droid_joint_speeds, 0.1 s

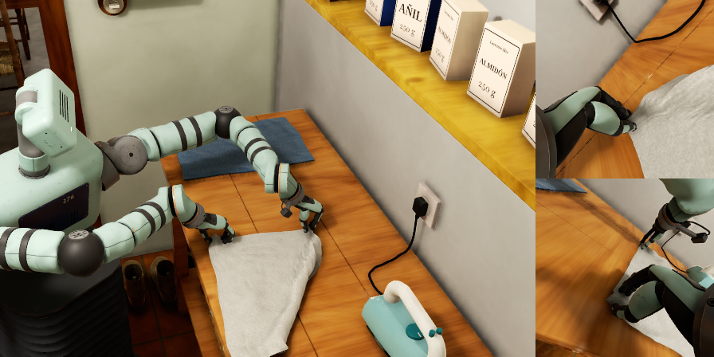R joints 117 0 -83 81 80 -62 90, 372 304 872, -10 14 -98, 66 75 3, 23, tips 14 24 103, 18 58 104, 4 62 103. L joints 49 91 -33 103 88 -102 118, 533 500 879, 0 -1 -100, -53 -85 1, 0, tips 12 -31 105, 19 -42 105, 1 -42 106. Torso joints 145. Camera 1198 -520 1924, -50 63 -59, 76 64 4

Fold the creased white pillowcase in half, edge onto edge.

[-0.01, -0.03, 0.01, -0.07, 0.02, 0.02, -0.06, 0.96, 0.002, 0.016, -0.005, 0.000, -0.020, -0.004, 0.001, -0.022, -0.005, 0.00, 0.00, 0.00, 0.01, 0.00, -0.01, 0.01, 1.00, 0.000, 0.000, 0.000, 0.000, 0.000, 0.000, 0.000, 0.000, 0.000, 0.000]
